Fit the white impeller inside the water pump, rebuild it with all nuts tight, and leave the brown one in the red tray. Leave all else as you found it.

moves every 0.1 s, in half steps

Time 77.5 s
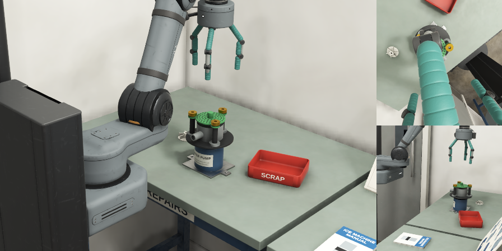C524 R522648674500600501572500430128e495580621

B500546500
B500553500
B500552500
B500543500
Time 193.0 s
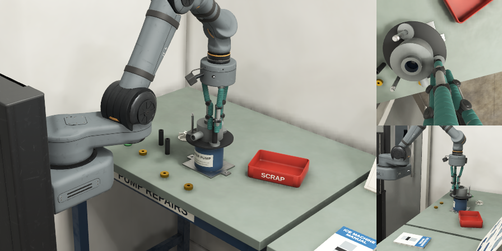C524 R525686662500600500596500472015e495582623

hold
R500496500
R500480500
R500460500
R500448500
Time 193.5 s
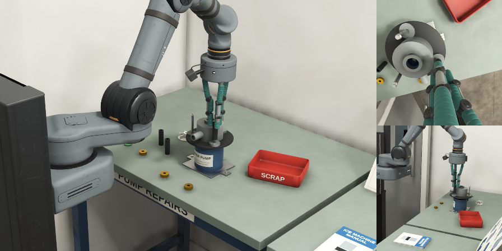C524 R525682662500600500596500472015e493581622

R500446500
R500446500
R500446500
R499448501
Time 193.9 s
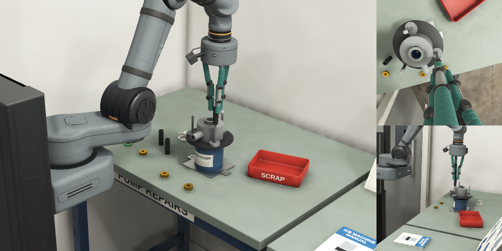C524 R525670662500600500596500471015e490578618

R500458497
R501498479
R501540457
R500580441
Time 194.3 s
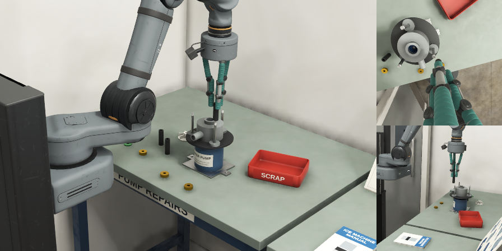C524 R525669658500600500596500471015e490577615

R499604431e521506471
R496616428
R497618429
R498614443
